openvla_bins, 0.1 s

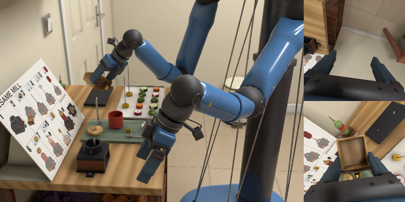R -203 -86 1438, -59 63 50, 62 -5 79, 71. L -21 161 903, -45 83 33, 5 39 -92, 94. Base. Camera 1592, -1 -90 -44

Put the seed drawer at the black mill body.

138 137 113 128 119 123 165 128 128 128 128 128 128 255 128 128 128
